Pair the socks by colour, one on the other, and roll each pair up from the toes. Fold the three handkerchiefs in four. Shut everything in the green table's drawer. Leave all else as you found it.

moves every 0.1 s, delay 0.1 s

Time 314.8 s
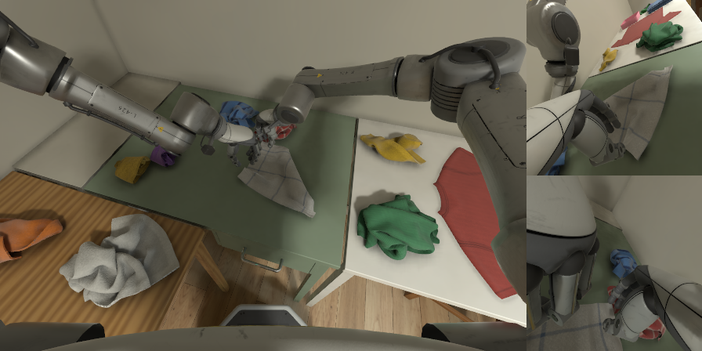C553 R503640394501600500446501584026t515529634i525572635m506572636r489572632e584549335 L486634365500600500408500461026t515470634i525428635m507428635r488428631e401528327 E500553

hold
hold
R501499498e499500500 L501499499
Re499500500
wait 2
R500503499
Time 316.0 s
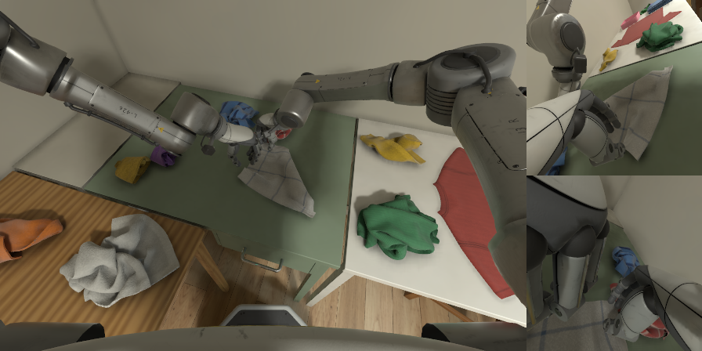C553 R503645394501600499446501584026t515529634i525572635m506572636r489572632e583552335 L487634365500600500408500461026t515470634i525428635m507428635r488428631e401528327 E500553

R499509498
R500507498
R500504499
hold
hold
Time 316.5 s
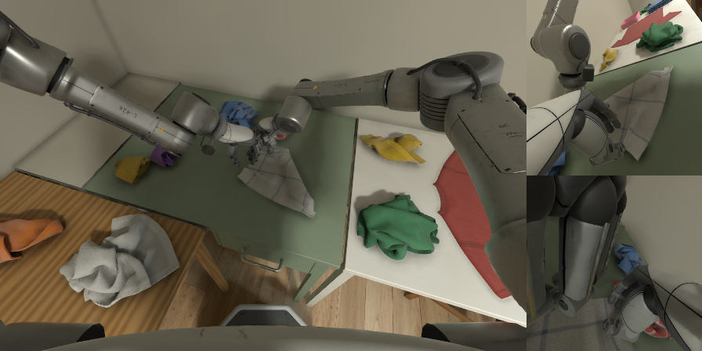C553 R503648394500600500446500584026t515529634i525571635m506571635r489572632e582554335 L487634365500600500408500461026t515470634i525428635m507428635r488428631e401528328 E500553

R501501498t500502500m500499500r500497500
R502501497t501505500i500497500m500495500r500494500
R502501497t501505500r500494500
R502501497t501505500i500496500m500495500r500494500
R502501497t501504500i500496500m500495500r500494500
R502501496t501504500i500496500m500495500r500494499
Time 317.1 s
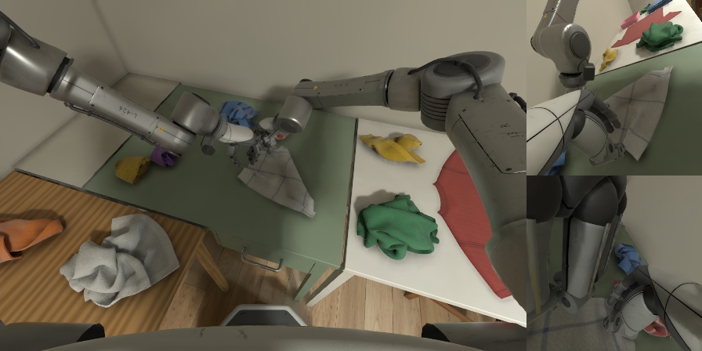C553 R503648394500600500446501584016t516534634i525567635m506566635r489565632e582554335 L487634365500600500408500461026t515470634i525428635m507428635r488428631e401528328 E500553

Rt501504500i500496500m500495500r500494499
R502501497t501504500i500496500m500495500r500494500
R502501496t501505500i500496500m500495500
Rt501505500i500496500m500495500r500495500
Rt501505500i500496500m500495500r500495500
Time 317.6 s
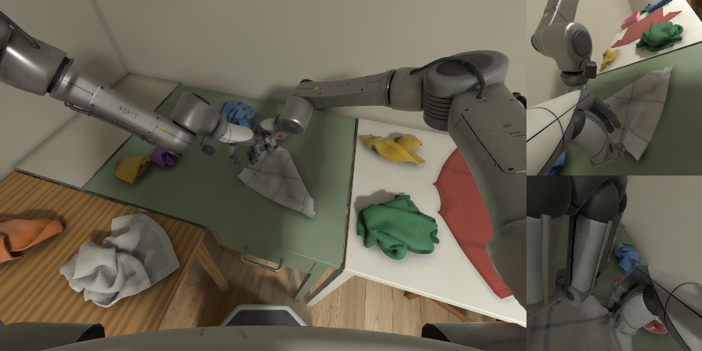C553 R504648393500600500446501584003t517540634i525561635m507557635r489556632e583554335 L487634365500600500408500461026t515470634i525428635m507428635r488428631e402528328 E500553

Rt501505500i500496500m500495500
Rt501506500i500495500m500496500
Rt501507500i500494500m500497500
Rt501503499i500493499
Rt501511496i498493497m500497498
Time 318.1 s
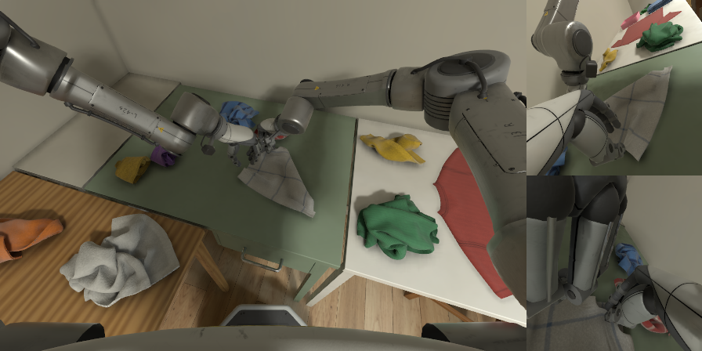C553 R504648393500600500446501584000t517543636i526558637m507552636r489551632e583554335 L487634365500600500408500461026t515470634i525428635m507428635r488428631e401528328 E500553

Rt503527489i496485494m499493496
Rt505539481i495481490m499489493
Rt506542477i495480489m499488493
Rt505539478
Rt505535479m500496498
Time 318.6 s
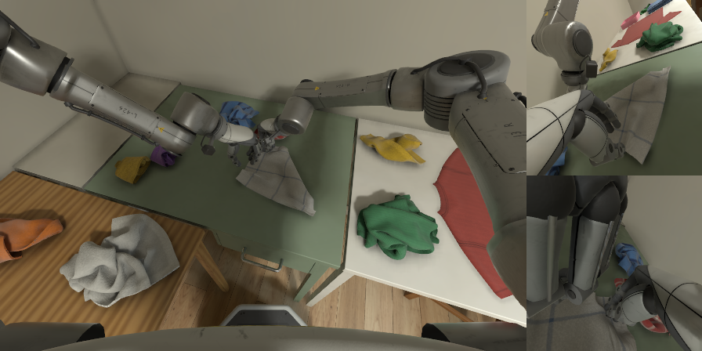C553 R504648393500600500446500584000t519551633i526557636m505542630r489551631e583554335 L487634365500600500408500461026t515470634i525428635m507428635r488428631e401528328 E500553

Rt504534480
Rt504534480
Rt504534480m500499499
Rt504534480
Rt504534480
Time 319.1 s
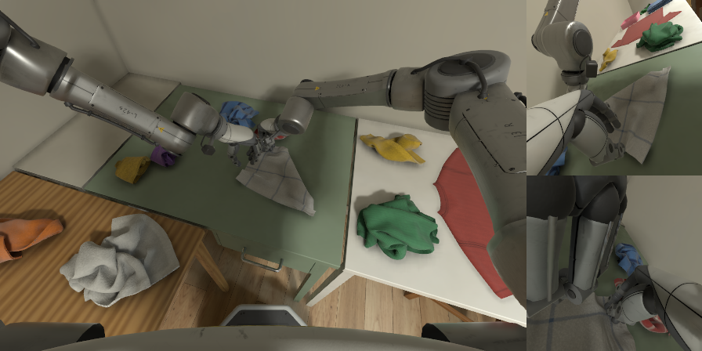C553 R504648393500600500446500584000t519552633i526557636m505541630r489551632e583554335 L487634365500600500408500461026t515470634i525428635m507428635r488428631e401528328 E500553

Rt504534480
Rt504534480
Rt504534480
Rt504534480
Rt504533480
Rt504533480
Rt504533480
Rt504533480
Rt504533480
Rt504533480
Rt504533480
Rt504533480
Rt504533480
Rt504533480
Rt504533480
Rt504533480
Rt504533480
Rt504533480
Rt504533480
Rt504533480
Rt504533480
Rt504533480
Rt504533480
Rt504533480
Rt504533480 L502503499
Rt504533480 L505512501
Rt504533480 L507519502
Rt504533480 L506520502
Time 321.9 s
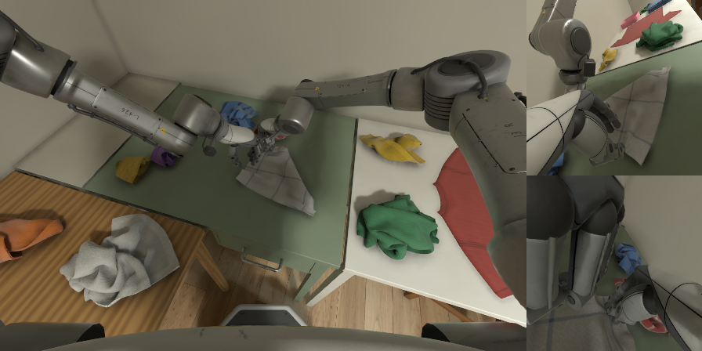C553 R504648393500600500446500584000t519552633i526558637m505541629r489551631e583554335 L488637366500600499408500461026t515470634i525428635m507428635r488428631e403533329 E500553

Rt504533480 L504518500
Rt504533480 L502516499
Rt504533480 L501515497
Rt504533480 L500512497
Rt504533480 L498508496
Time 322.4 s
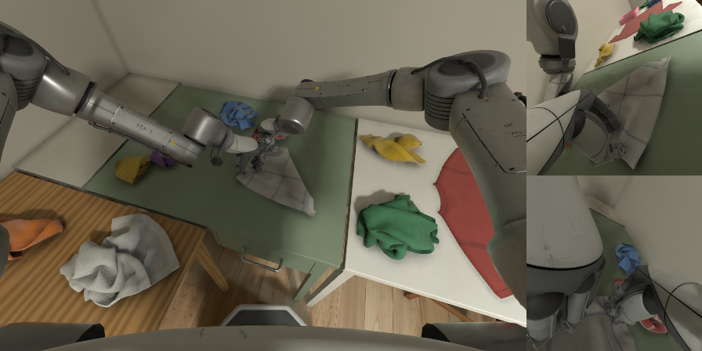C553 R504648393500600500446500584000t519552633i526558637m505541629r489551631e583554335 L489647366500600499408500461026t515470634i525428635m507428635r488428631e403542330 E500553

Rt504533480 L497504493
Rt504533480 L497501490
Rt504533480 L496500488
Rt504533480 L495500487
Rt504533480 L494500487
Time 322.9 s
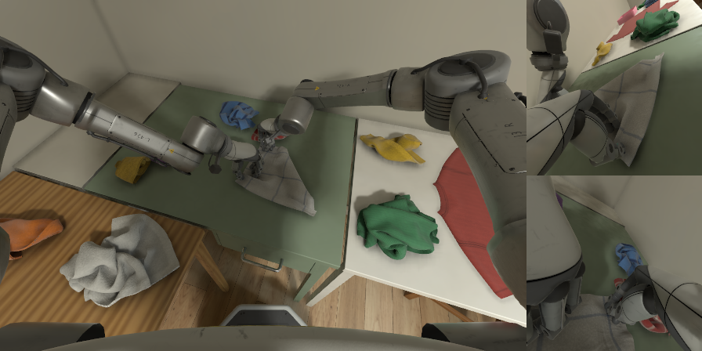C553 R504648393500600500446500584000t519552633i526558637m505541629r489551631e583554335 L488648361500600500408500461026t515470634i525428635m507428635r488428631e399544328 E500553

Rt504533480 L495500485
Rt504533480 L495500485
Rt504533480 L494501484
Rt504533480 L494501484m500501500
Rt504533480 L493501483i501502500
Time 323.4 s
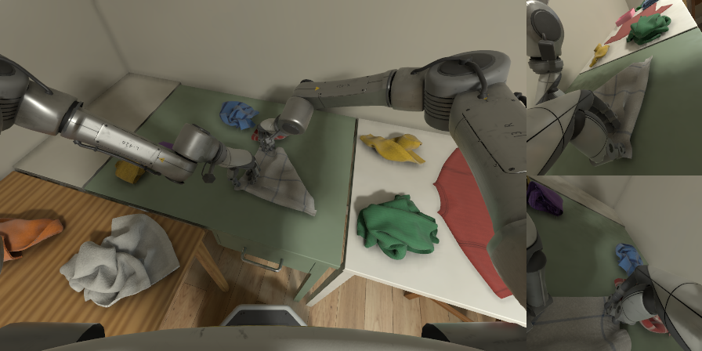C553 R504648393500600500446500584000t519552633i526558637m505541629r489551631e583554335 L485648354500600500408500461027t515470634i524426636m506428635r488428631e393546324 E500553

Rt504533480 L494502482
Rt504533480 L494501483
Rt504533480 L494501482
Rt504533480 L493501482
Rt504533480 L493501483
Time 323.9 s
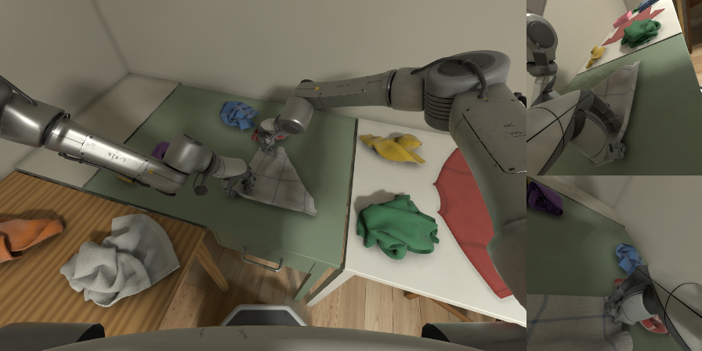C553 R504648393500600500446500584000t519553633i526558637m505541629r489551631e583554335 L481648346500600500408500461026t515470634i525429635m506428635r488428631e386549320 E500553

Rt504533480 L494501482
Rt504533480 L493501482i499500500
Rt504533480 L493501482e493503494
Rt504533480 L494501482e492501494
Rt504533480 L494499482i500502500e493501494
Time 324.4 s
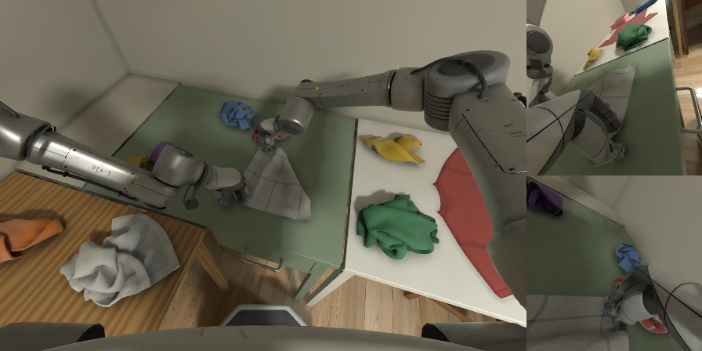C553 R504648393500600500446500584000t519553633i526558637m505541629r489551631e583554335 L478648337500600500408500461026t515470634i524428635m506428635r488428631e381551316 E500553

Rt504533480 L494496482e491498493
Rt504533480 L495491485e494494495
Rt504533480 L498487492e498488499
Rt504533480 L500483499e501483502
Rt504533480e498502500 L501478503i500499500e502478502
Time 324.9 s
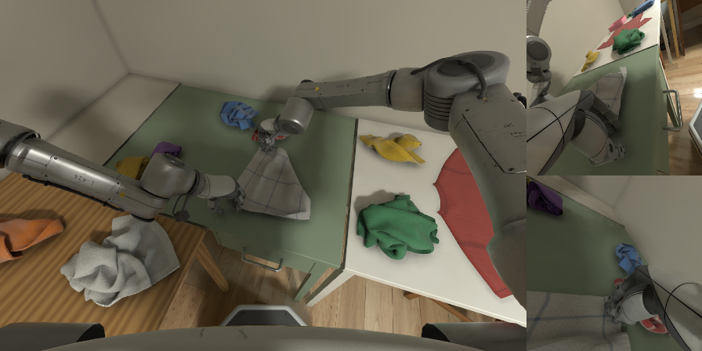C553 R504648393500600500446500584000t519553633i526558637m505541629r489551631e584554335 L476644330500600500408500461025t515470634i524429636m506429635r488428631e378547313 E500553

Rt504533480 L501479504e502478502
Rt504533480 L501488502e504488502
Rt504533480 Le502495502
Rt504533480
Rt504533480
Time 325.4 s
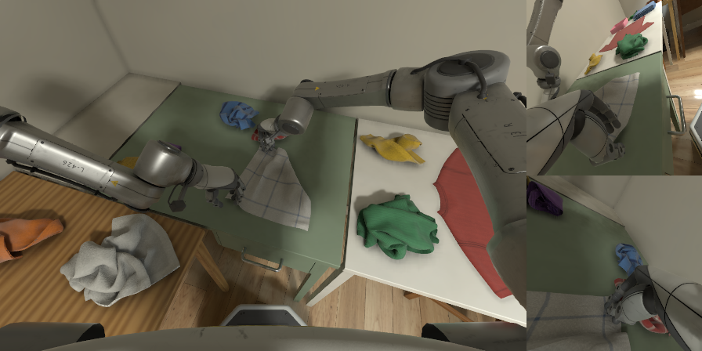C553 R504648393500600500446500584000t519553633i526558637m505541629r489551631e583554335 L476638332500600500408500461026t515470634i524428636m506429635r488428631e378541314 E500553

Rt504533480 L501500499
Rt504533480
Rt504533480
Rt504533480
Rt504533480
Rt504533480
Rt504533480
Rt504533480
Rt504533480 L501499500
Rt504533480 L501499507
Rt504533480 L502499515
Rt504533480 L504502521
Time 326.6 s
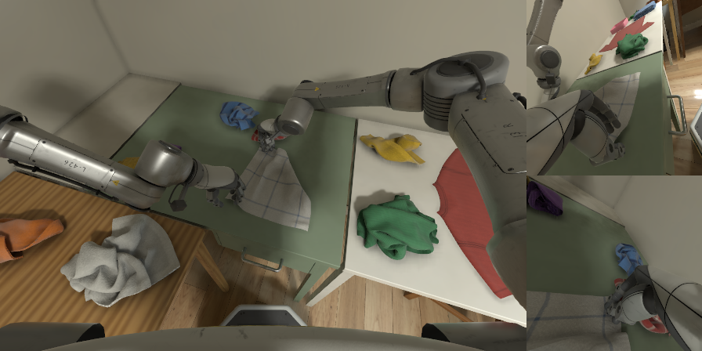C553 R504649393500600500446500584000t519553633i526558637m505541629r489551631e583554335 L476638334500600500408500461026t515470634i524428636m506429635r488428631e379540315 E500553

Rt504533480 L504505523
Rt504533480 L504508522
Rt504533480 L503509518
Rt504533480 L502506510
Rt504533480
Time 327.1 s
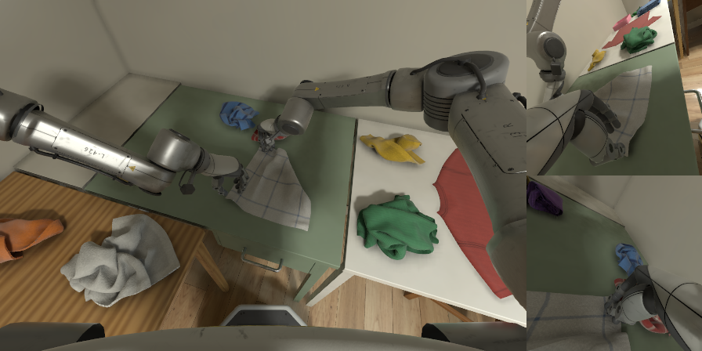C553 R504649393500600500446500584000t519553633i526558637m505541629r489551631e583554335 L477642345500600499408500461026t515470634i524428636m506429635r488428631e384541319 E500553

Rt504533480
Rt504533480 L500499499
Rt504533480
Rt504533480
Rt504533480
Rt504533480
Rt504533480
Rt504533480
Rt504533480
Rt504533480
Rt504533480
Rt504533480
Rt504533480
Rt504533480
Rt504533480 L501503499
Rt504533480 L501507499
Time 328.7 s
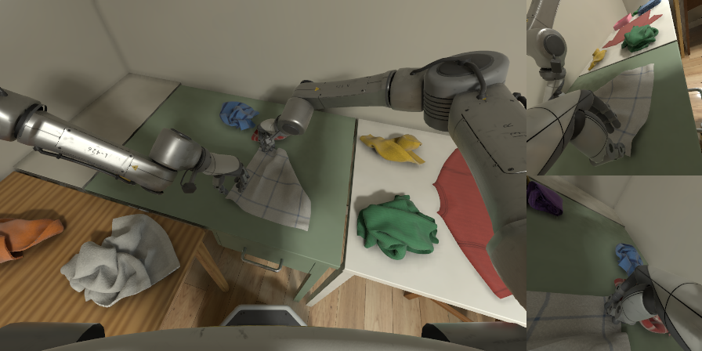C553 R504649393500600500446500584000t519553633i526558637m505541629r489551631e583554335 L478642345500600500408500461026t515470634i524428636m506429635r488428631e384542319 E500553

Rt504533480 L501511499
Rt504533480 L501513498
Rt504533480 L501512498
Rt504533480 L502510498
Rt504533480 L502506499
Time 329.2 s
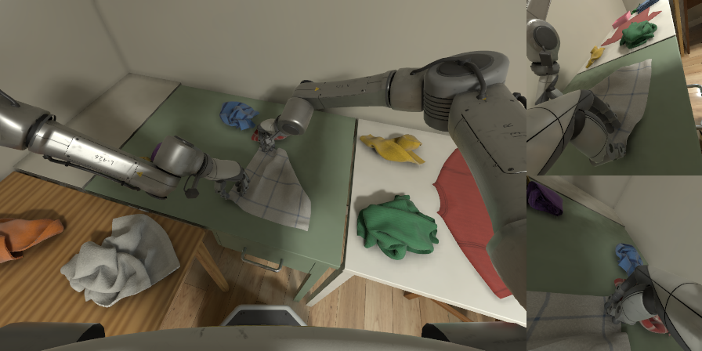C553 R504649393500600500446500584000t519553633i526558637m505541629r489551631e583554335 L478648344500600499408500461026t515470634i524428636m506429635r488428631e384548319 E500553

Rt504533480
Rt504533480
Rt504533480 Li501499500m500499500
Rt504533480 L500502499500500500500
Rt504533480
Rt504533480 Lt500497500i500503500m500503500r500503500
Rt504533480 L501501500t501496500i500504500m500505500r500504500
Rt504533480 Li500504500r500504500
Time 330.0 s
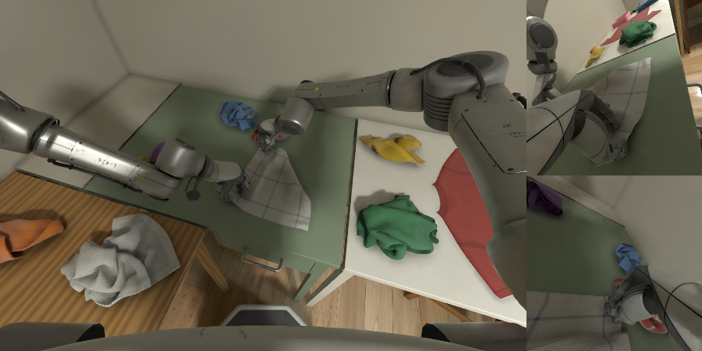C553 R504649393500600500446500584000t519553633i526558637m505541629r489551631e583554335 L478649344500600500408500461024t515470634i525430635m506430635r488430631e385549319 E500553

Rt504533480 L502502500t501496500i500504500m500505500r500504500
Rt504533480 Lt501496500i500504500m500505500r500504500
Rt504533480 L501502500i500504500m500505500r500504500
Rt504533480 L502502500t501496500i500505500m500505500r500504500
Rt504533480 L502502500t501496500i500505500m500505500r500504500
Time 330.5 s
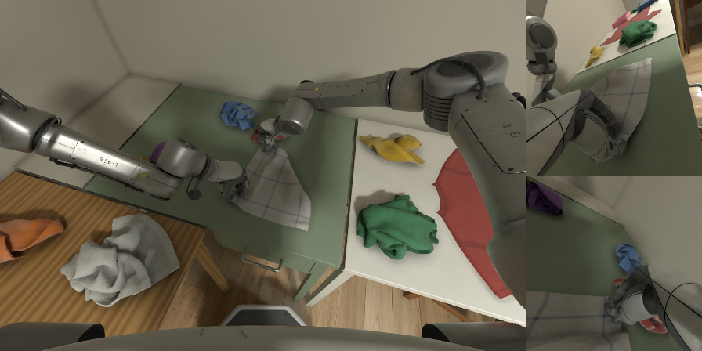C553 R504649393500600500446500584000t519553633i526558637m505541629r489551631e583554335 L479649345500600500408500461012t516465634i525436635m506438635r488436631e385549320 E500553

Rt504533480 L501502500t501496500i500505500m500505500r500504500
Rt504533480 L501502500t501496500i500505500m500505500r500504500
Rt504533480 Lt501496500i500505500m500505500r500504500
Rt504533480 Lt501496500i500505500m500506500r500505500
Rt504533480 L500502499t501495500i500505499r500505500
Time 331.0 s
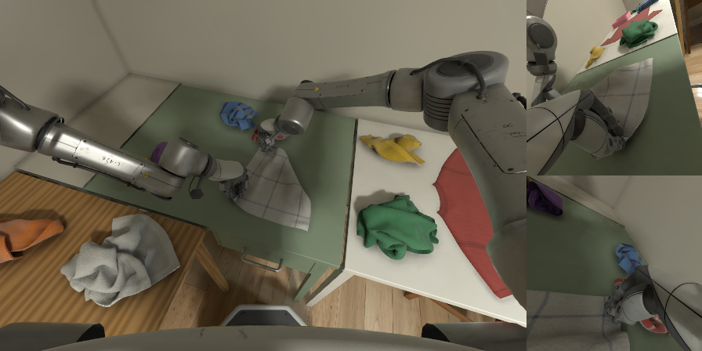C553 R504649393500600500446500584000t519553633i526558637m505541629r489551631e583554335 L480649345500600500408500461000t517460634i525444636m507445636r489443631e386549320 E500553

Rt504533480 Lt501495500i500504499m500501500r500505500
Rt504533480 Lt501495500
Rt504533480 Lt501493499m500500499
Rt504533480 Li499502499m500502499
Rt504533480 Lt502483494i497509496m499507497
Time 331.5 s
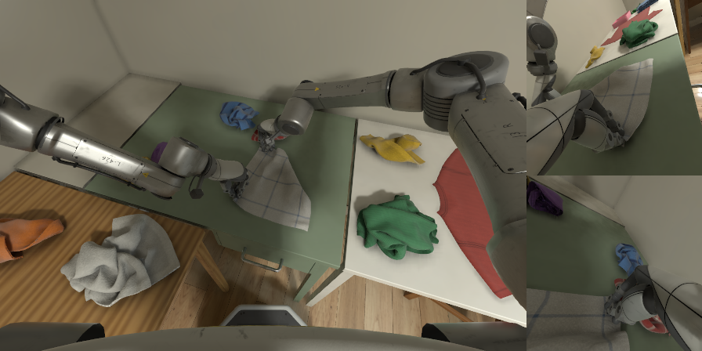C553 R504649393500600500446500584000t519553633i526558637m505541629r489551631e583554335 L480649346500600500408500461000t517456635i526447635m507445636r489448631e386549320 E500553

Rt504533480 Lt504470486i495517492m499511495
Rt504533480 Lt505461478i493522489m499513493
Rt504533480 Lt505463479i493524488
R501500498t504533480 L500500498t505464480
R502493498t504533480 L501492498t504466480m500504497
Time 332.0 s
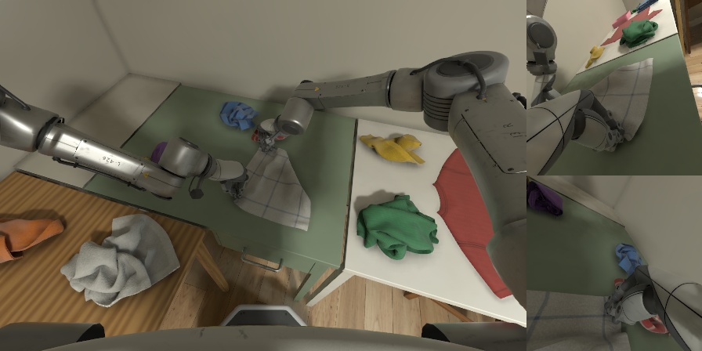C553 R504648393500600500446500584000t519553633i526558637m505541629r489551631e583554335 L480649345500600500408500461000t518450633i526446636m505456631r488448631e386549320 E500553

R503483498t504533481 L503483498t504466480m500502498
R503476497t504532481 L504477498t504466481
R504473496t504532481 L506474498t504467481m500502500e506474504
R506473496500499500500t504532481 L508473498t504467481m500501500e507474504
R508473496t498492502i499496499m501514506r500504500 L510473497500499500500t504466480m500501499e509475504
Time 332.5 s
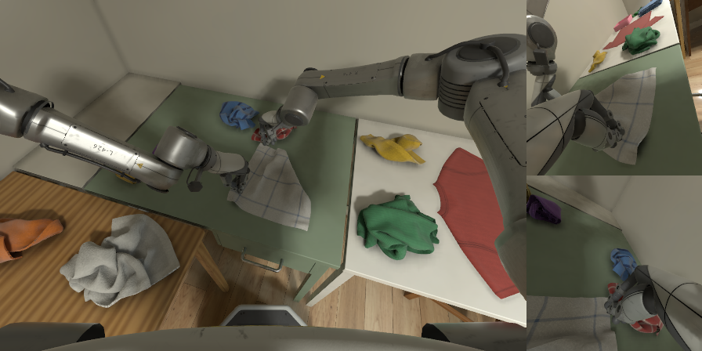C553 R506637392501600500445500584000t519554633i526559637m505541629r489551631e588546334 L482637345500600500408500461000t519450633i527445636m506457631r488448631e387538320 E500553

R509471496500499500500t498491501i499497499 L512472496t499504502i498500500m501488505r500496500
R511470496500499500500 L513471495500499500500t499504501
R512470496500499500500t500501499i499495499m501504502 L515470494500499500500t499504501
R513470495500498500500t500500499 L517469494500499500500t499504500i499503499
R514469495 L518469493500499500500t500500499i499504498m500493503
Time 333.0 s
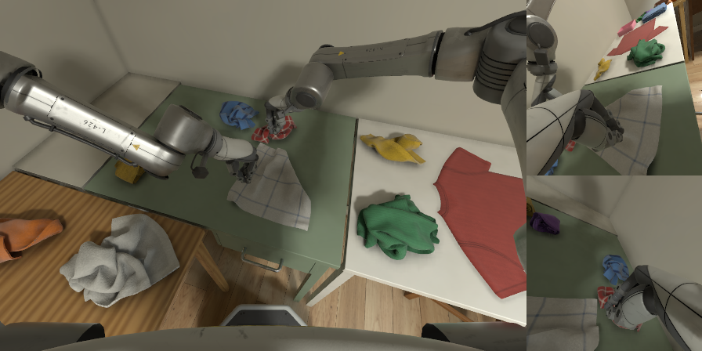C553 R512621390500600501443500582000t518549633i526558637m506549633r489555631e596536330 L489622342500600500409500459000t518452634i525442637m506453632r488444631e392525321 E500553

R515469495499499500500m500505503 L519469493500499500500t500499499i499505498
R515468495499499500500i499497499 L519468493500498500500i499504498
R516466495 L520467493
R518466494500499500500 L522466492i499504499m500494503
R520465493500498500500e518484486 L525464492500499500500e527463499
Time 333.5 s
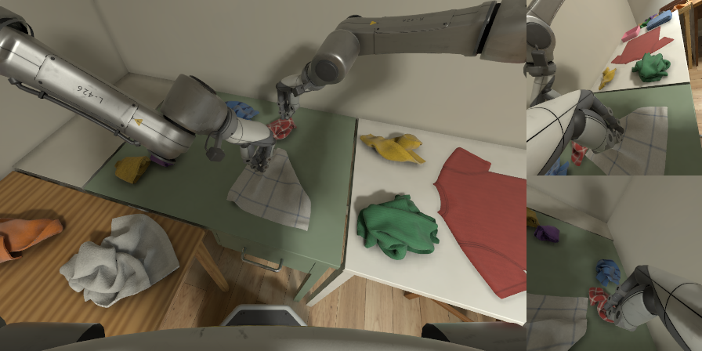C553 R520604388500600500442500582000t518548632i526557637m506549633r489555632e606527324 L500605339501600500410500457000t518451633i526442636m506451632r488444631e400510322 E500553

R521465493 L525465492t500500499i499504499e528463497
R520466493500499500500m500505503 L524466491500499500500e526465494
R517469494500499500500t500499500 L521469492500499500500e523471493
R515472495499498500500m499506502 L519472493500499500500
R512475496 L516475495500499500500t500500501i500503499m499495503
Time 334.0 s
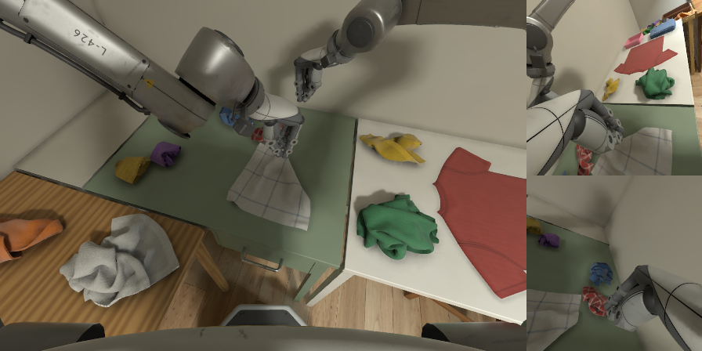C553 R530587385500600500440500580000t518547632i526557637m505551634r489555632e615520316 L512588336500600499410500455000t518452632i526443636m506450632r488444631e412493318 E500553

R510478496 L513478495500499500500t500500501
R508480496 L511479495t500500499
R507481496500499500500m501500500 L510481495500499500500t500499499m500498501
R506483497m501499500 L509483496
R505486497 L508486497m501500500
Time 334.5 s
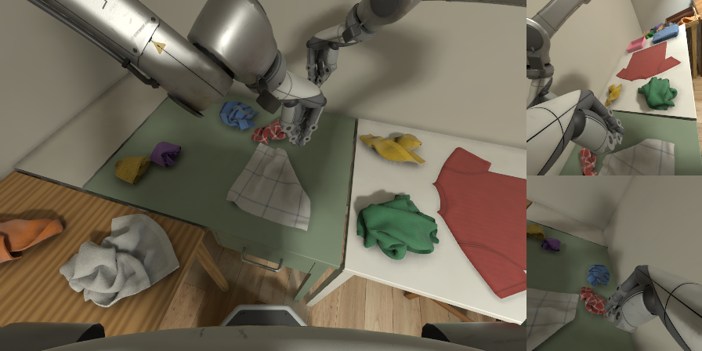C553 R535577384500600500439500579000t518546632i526556636m506555635r489555632e619517312 L518577334500600499411500454000t518454633i526444636m505446635r488444631e419482313 E500553

R503491498t500502499 L504492498
hold
hold
L499499499
Rm500499499 Li499502499m500501499
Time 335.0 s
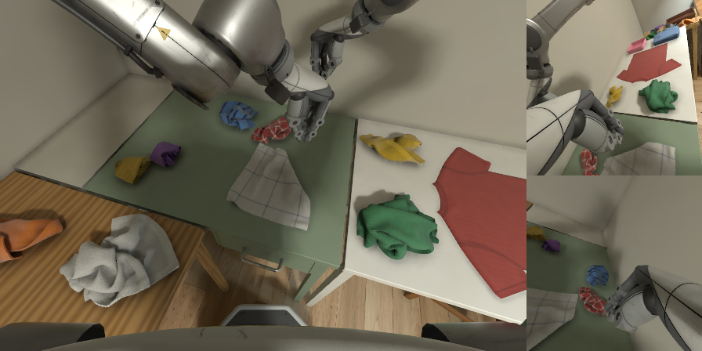C553 R536575383500600500439500579000t518546632i526556636m506555635r489555632e620516311 L520575333500600499411500454000t518454633i526444636m506446635r488444631e421480312 E500553

hold
L499499498
R498499499 L498499498m501501500
hold
hold
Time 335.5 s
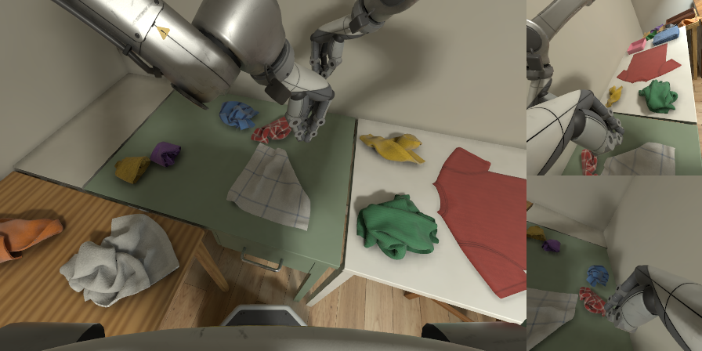C553 R536575383500600500439500579000t518546632i526556636m506554634r489555632e619516311 L520575333500600499411500454000t518454633i526444636m507446635r488444631e421480312 E500553

R499499498
Rt500503500
R499506490499503499500t500501500i499500500m500501501r500502500 L490506502500497500500t500500499i499500500m500499500r500498500
R500519475497509498500t498491501i501511502m501510501r500509500 L474517508500493501500t498509501i502491501m500491500r500490501
R499529464496514498500t497481501i500517501m501515501r500517500 L461526513499491502500t497519501i502482501m500482501r500486500
R498531461496515498500t497479500i500518499m500518500r500519500e499491497 L458529513498490502500t497521501i501481500m500481500r500483500e471524506
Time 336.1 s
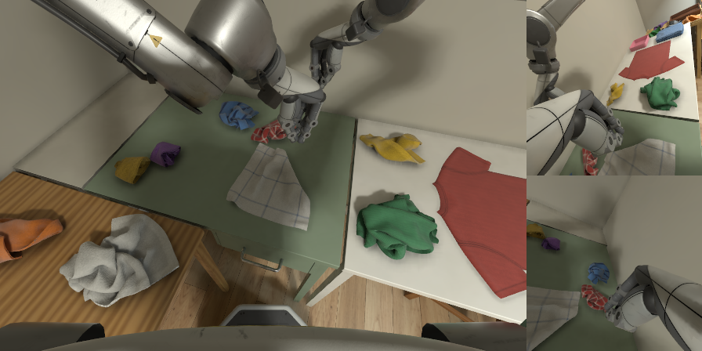C553 R536581377501600497446503584004t517541633i526562638m506560635r489561631e620514309 L513580336499600499414499448004t517459633i527439636m507440635r488438632e412486314 E500553

R499531462496515498500t498486500i499513499m500513500 L461529512498490502500t498513500i499487499m500487500r500488500e474524505
R500530464495516498500t499494500i499506499 L466528511499490502500i498495499r500493500e477526506
R499530465495516498500i500501499 L469529510499490502500e479526506
R498530467495515498500 L472529509499490502500
R497530470495515498500 L475529507499491502500
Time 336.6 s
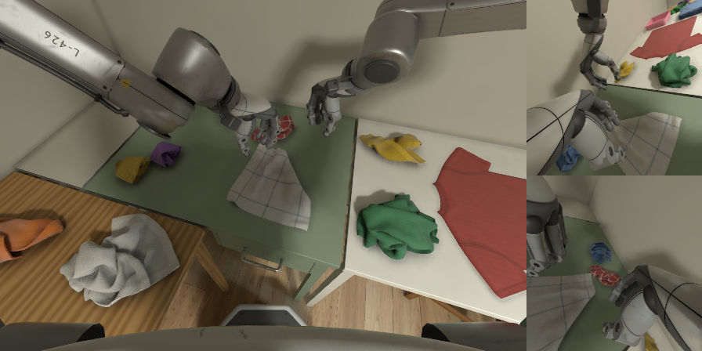C553 R536598357502599489472511595037t514524634i525577636m506576635r489577631e618513311 L494596342497600495425494434037t514476634i526423636m507424635r488423631e400500317 E500553

R496530472495516498500t500501501i499500500 L479529505499491502500t500499501i499501500
R494530472497514498500 L483530503499491502500
R493530472500512499500 L487530501501491500500t500499500
R493530472502510499500 L489531500502492499500e490536508
R492531472503510499500 L489533499502493499500e492536507
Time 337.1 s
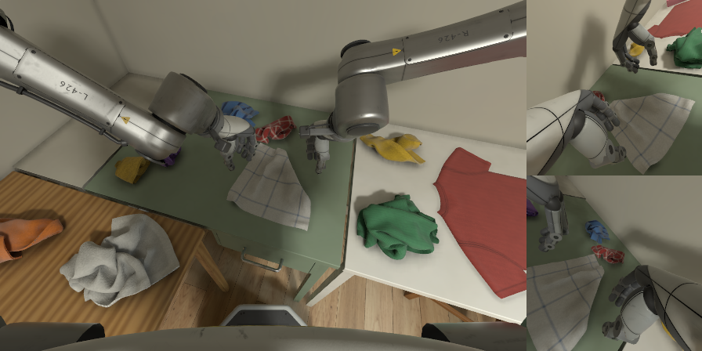C553 R534614343500599484497516599036t514524634i524577636m506576635r489577631e610520320 L485612345496600494438493422035t514475634i525424636m507424635r488423631e393516320 E500553

R492531473504510499500 L489534499502494499500
R492530475504510500500 L490534499502493499500
R493529477504510500500 L491532499502493498500
R494528479504510499500 L493530499503493498500e496535502
R495525482504510499500 L494527499503493499500e498530502
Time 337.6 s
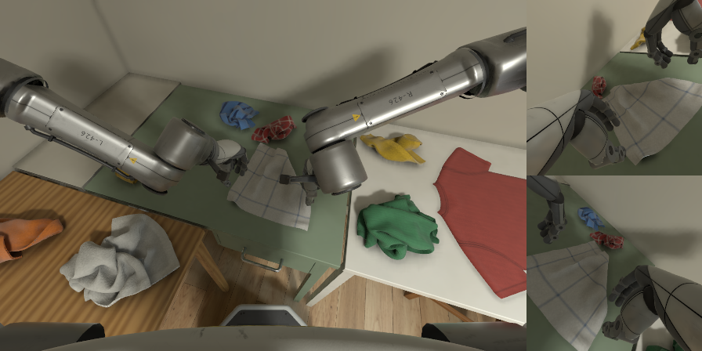C553 R530630330499600491516509598036t514525635i524577636m507576635r489577631e597537330 L480630345499600497448497415035t514475634i525424636m507424635r488423631e389536322 E500553

R496522486504509499500 L497524498502493499500
R498519491503507499500 L499521499501495499500
R499516495502505499500 L500517499
R499515497 L500515499501499500500
R499514497501501500500 L500513499
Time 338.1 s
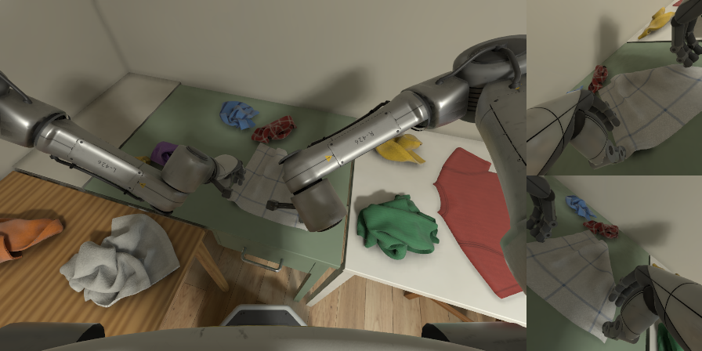C553 R528641325499600497529503596036t514525635i524577636m507576635r489577631e590550333 L478642345500600499455499410035t514475634i525424636m507424635r488423631e389548322 E500553

R500512498502501500500 L501512499
R500511497 L501511499
R500510498501501500500 L500509499
R500508499501501499500 L500507499e501503501
R500505499501501499500 L500504499
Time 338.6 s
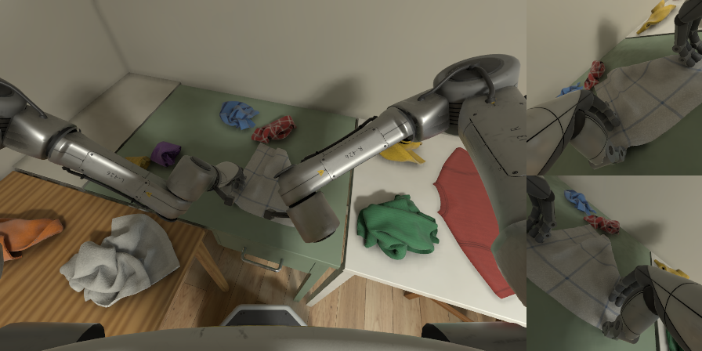C553 R528648325500600499530501595036t514525635i524577636m507576635r489577631e587556333 L478648345500600500456500410035t514475634i525424636m507424635r488423631e390553322 E500553

hold
Ri501500500
Li501499500
hold
Rt501504500i500497500m500497500r500496500 Lt500497500i500503500m500503500r500504500
Rt501506500i500495500m500495500r500495500 L500501500t501496500i500505500m500505500r500505500
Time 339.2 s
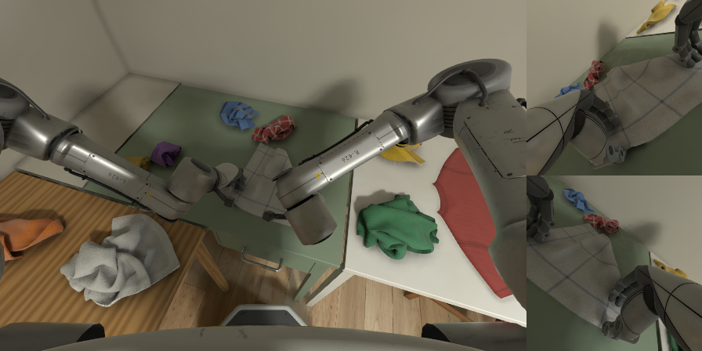C553 R528648325500600500531500595035t514525635i525576635m506576635r489576631e587557334 L478648345501600500456500410034t514475634i525424635m507424635r488424631e390553323 E500553

Rm500495500r500495500 Lt501496500r500505500
Rt501506500i500495500m500495500r500495500 Lt501496500i500505500m500505500r500505500
Rt501506500i500495500m500495500r500495500 Lt501496500i500505500m500505500r500505500
Rt501507499i500495500m500495500r500495500 Lt501496500i500505500m500505500r500505500
R501502501t501508499i500495500m500495500r500495500 Lt501496500i500505500m500505500r500505500
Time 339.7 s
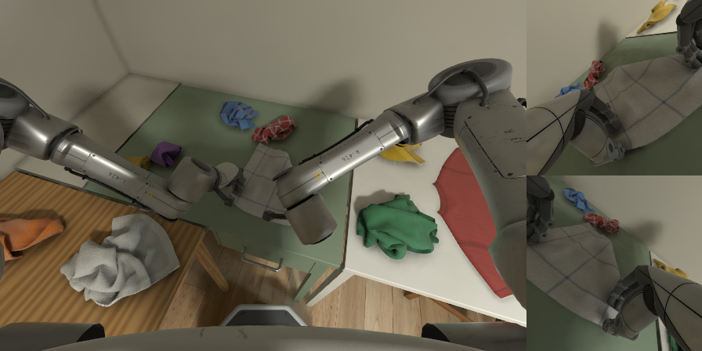C553 R528648325500600499531501595021t515530635i525568635m506567635r489567631e587557334 L478648346501600500456500410021t515470634i525432635m507433635r488433631e390553323 E500553

Rt501507499i500495500m500495500r500495500 Lt501495500i500505500m500505500r500505500
Rt501505500i500495500m500495500r500495500 Lt501495500i500505500m500505500r500505500
Rt501504500i500495500m500495500r500494500 Lt501495500i500506500m500505500r500505500
Rt501504500i500495500m500495500r500494500 Lt501494500i500506500m500505500r500505500
Rt501505500i500495500m500495500r500494500 Lt501493500i500506500m500505500r500506500
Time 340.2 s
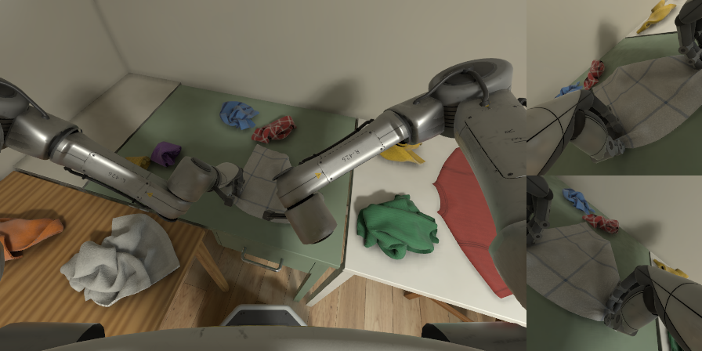C553 R528648326500600500531500595006t516537635i525560635m506559635r489559632e587556334 L478648346500600500456500410010t516466635i525440636m507441635r488441632e390553323 E500553

Rt501505500i500495500m500495500r500494500 Lt501492500i500506500m500505500r500506500
Rt501506500i500494500m500494500r500494500 L501502500t502491499i500506499m500505500r500506500
Rt501508499i500494499m500494499 L501502500t502489499i499506499m500505500
Rt501510497i499495498m500497498 Lt502490499
Rt503526490i496487495m499492496 Lt502489499
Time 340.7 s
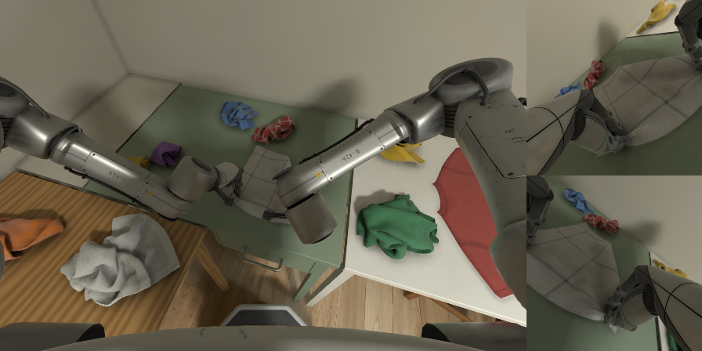C553 R528648326500600500531500595000t517539636i526554636m507555636r489551632e587556334 L478648346500600500456500410000t516462636i525447635m507447636r488448632e390553323 E500553

Rt505539482i494481491m499488494 Lt502486496i499505498m499504498
Rt506543478i494477489m499486493 Lt504470488i496513494m499509495
Rt506542478 Lt506457479i494520490m499513493
Rt505540478 Lt507452476i494522489m498513493
Rt505539479 Lt507453476
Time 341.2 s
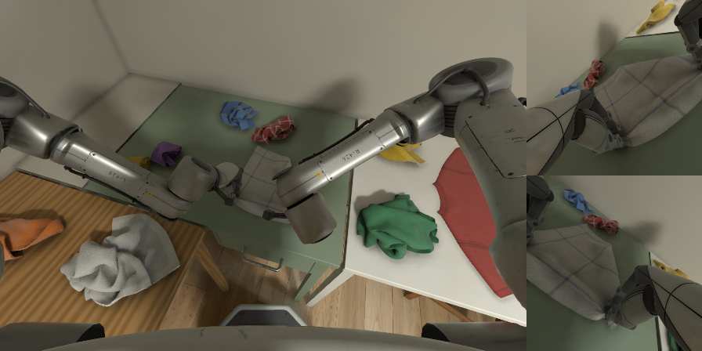C553 R528648326500600500531500595000t517544635i525553635m503553635r489550632e587556334 L478648346500600500456500410000t517461636i525448635m505450635r488448632e390553323 E500553

R502503499t505539479r500501500 L501502500t507454476
Rt505539479 L501502501t507454476
Rt505539479 Lt507454476
R502503500t505539479 Lt507454476
Rt505539479 L501502501t507454476
